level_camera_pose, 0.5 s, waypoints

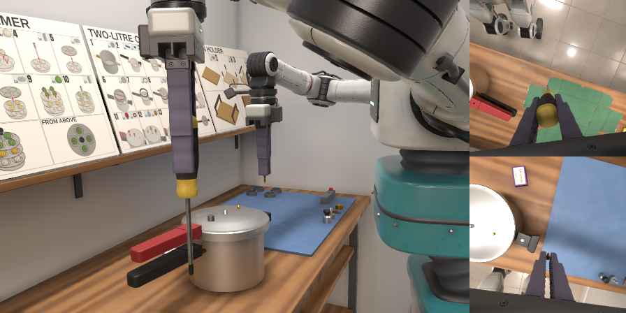R 70 204 1015, 1 100 1, 38 -1 92, 8. L -62 84 491, 0 100 0, 0 0 -100, 29. Base. Camera 412, 0 16 99, 100 3 0
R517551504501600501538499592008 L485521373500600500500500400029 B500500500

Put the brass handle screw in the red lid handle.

R494548466500600500482500598000 L485521373500600500500500400000
